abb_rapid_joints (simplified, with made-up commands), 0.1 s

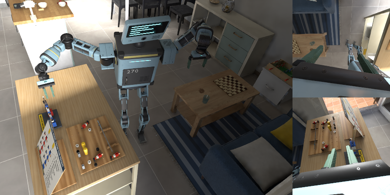R joints 83 129 -86 96 -34 50 -69, 236 -686 289, 70 17 -69, 25 -97 1, 32. L joints 14 132 25 105 137 -97 28, 333 367 513, 0 0 -100, 0 -100 0, 110. Torso joints 489. Base. Camera 1423 -359 1403, -67 23 -71, 25 97 8
T_ROB_R: MoveAbsJ [83.0,128.6,-86.0,95.8,-33.8,50.2,-69.5], v10, fine, tool0;
T_ROB_R: g_MoveTo 31.8;
T_ROB_L: MoveAbsJ [14.0,132.4,24.5,105.1,137.2,-96.6,27.8], v10, fine, tool0;
T_ROB_L: g_MoveTo 110.0;
Set_torso [489.1];
Set_base [0.0,0.0,0.0];

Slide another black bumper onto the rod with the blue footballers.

T_ROB_R: MoveAbsJ [79.0,127.0,-84.4,104.9,-36.1,40.4,-63.2], v400, fine, tool0;
T_ROB_L: MoveAbsJ [13.9,132.4,24.5,105.1,137.3,-96.6,27.8], v10, fine, tool0;
Set_base [0.0,0.2,0.0];
